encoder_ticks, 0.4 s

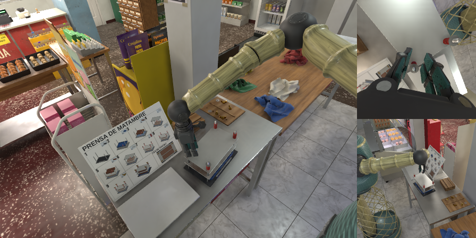R joints 102 27 60 103 101 73 25, 677 -50 1024, -13 -12 -98, -72 70 1, 32. Torso joints 824. Base. Camera 275 301 1722, 59 -43 -69, -65 -76 -8
3214,2350,2732,3224,3201,2879,2329,32,824,0,0,2048

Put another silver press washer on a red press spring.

3250,2381,2741,3226,3224,2910,2267,32,824,0,0,2048
